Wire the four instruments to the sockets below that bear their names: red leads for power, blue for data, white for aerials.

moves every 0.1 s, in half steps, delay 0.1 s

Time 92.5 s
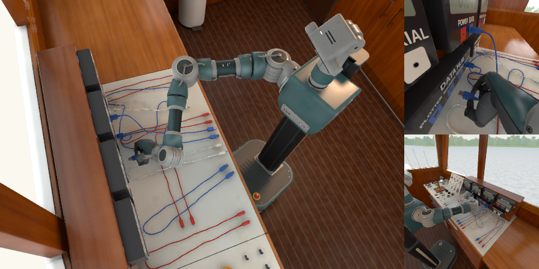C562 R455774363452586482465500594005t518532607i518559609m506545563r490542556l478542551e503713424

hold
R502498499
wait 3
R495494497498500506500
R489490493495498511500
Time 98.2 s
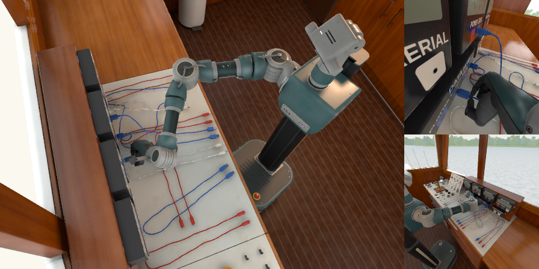C562 R452774362457589484466500594000t518535606i519556608m507543574r490540566l479539559e503713421

R499498498499502502500t500503500i500500499
R495498495499504502500t501506497i501493496m500500499r500500499l500500499
R491498494499506504500t502513492i503486491m500500497r500500497l500500498
R488498493499508504500t503518488i504481487l501500497
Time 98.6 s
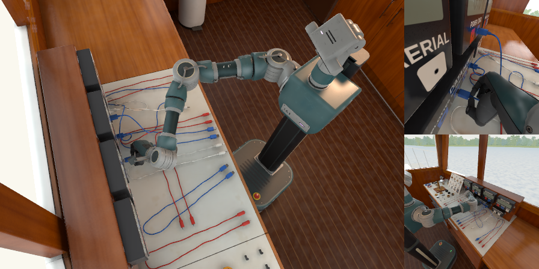C562 R452774362457589485467500595000t517537606i519555608m507543574r490540566l479539559e503713420

R484496491499508504500m500500497r500500497
R480496489498508506500m500500497r500500497l501501497
R479496486497508505500m500500497r500500497
R480498489499508504500m500500497r500500497l500500498
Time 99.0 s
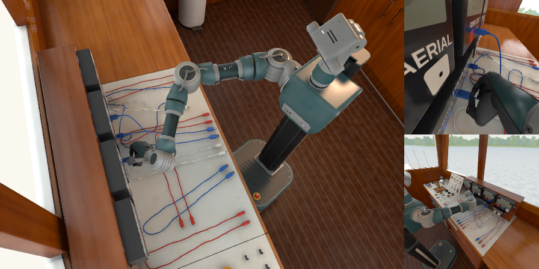C562 R450774361453588488473499596000t517538605i519554607m507543570r490540562l479540555e504714417

Rm500500497r500500497l500500498
hold
R480498490498500501500i504482489m500500497r500501497l500501498
hold
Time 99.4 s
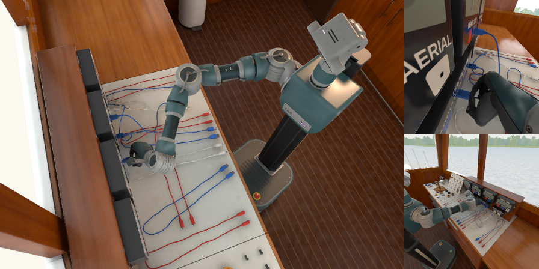C562 R450774361452587489476499597000t516538605i519554607m507543566r490540559l479540553e504715415

hold
R493498496t503514491i503484490
R504498501502500501500t502505497i501495496m500500502r500500503l500500502
R508500502t501495501i499507500m500500507r499502505l500499505
